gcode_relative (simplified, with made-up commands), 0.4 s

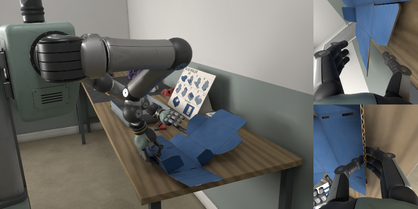R 441 -4 861, 36 -2 -93, -93 7 -36, 0, tips 0 -10 144, 23 5 146, 0 5 146, -23 4 145. L 689 148 899, 18 -97 -19, 59 26 -77, 85, tips 0 52 145, 23 -50 147, 0 -51 147, -23 -51 147. Base. Camera -84 -971 1425, 47 83 -29, 86 -50 -5

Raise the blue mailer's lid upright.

T1 G91 G1 X-0.4 Y0.6 Z0.2
T2 G91 G1 X-5.3 Y-53.8 Z-2.1 A0.0 B0.1 C-0.3 S85.6
